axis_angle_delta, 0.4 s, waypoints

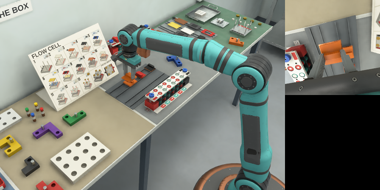R 709 316 130, 0 0 -100, 95 32 0, 39. Camera -273 859 1030, 62 -39 -68, -51 -86 3

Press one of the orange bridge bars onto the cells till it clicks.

position: -8.6 -10.8 0.2; rotation: 0.02 -0.11 -0.99 1.0; gripper: 2.9
